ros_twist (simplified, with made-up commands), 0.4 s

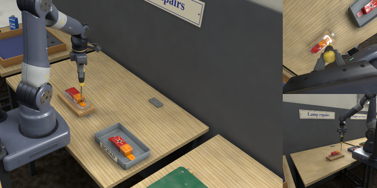R 351 132 250, 0 1 -100, -37 -93 -1, 31. Base. Camera -383 -1091 1136, 56 60 -57, 76 -64 8

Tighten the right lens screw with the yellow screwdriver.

twist: {linear: {x: -0.001, y: 0.000, z: -0.003}, angular: {x: 0.00, y: 0.00, z: 0.00}}
gripper: {position: 0.022}
cmd_vel: {linear: {x: 0.000, y: 0.000}, angular: {z: 0.000}}
